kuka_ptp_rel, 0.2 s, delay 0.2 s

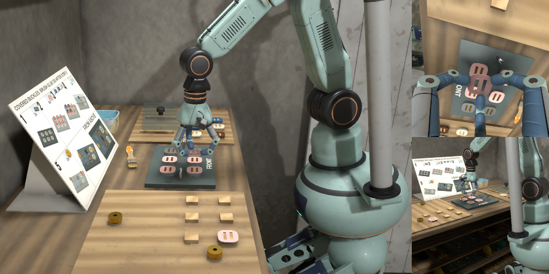R joints -14 5 119 -4 45 32, 363 93 78, 1 1 -100, 96 -27 1, 40, tips 0 -28 133, 24 14 132, -24 14 133. Torso joints 150. Base. Camera 361 1170 539, -3 -93 -36, -100 2 3

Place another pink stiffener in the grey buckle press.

PTP_REL {A1 7.01, A2 -0.27, A3 0.66, A4 2.04, A5 -0.48, A6 -8.33}
GRIP(25.1)
